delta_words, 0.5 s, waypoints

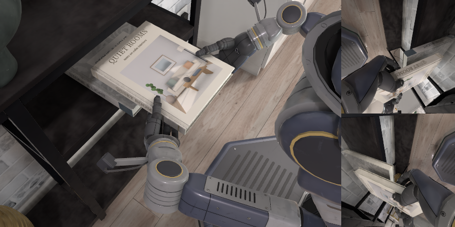R 75 543 519, -94 -10 -33, -15 98 10, 21, tips 15 30 124, 21 67 125, 4 66 125, -13 64 121, -27 61 109. L -31 543 371, 3 -10 99, 14 -98 -11, 21, tips 15 -31 124, 23 -68 126, 4 -66 125, -13 -64 121, -27 -63 108. Camera 1189, 0 84 54, 100 0 0

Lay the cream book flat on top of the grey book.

R left 25 down 23 away 18 tipnear 3 tipright 4 close 15t497524491i500483495m500491497r501497499l499500499 L left 25 down 23 away 17 tipnear 3 ccw 1 tipright 3 close 15t497476491i498518495m501508498r501503499l500500500
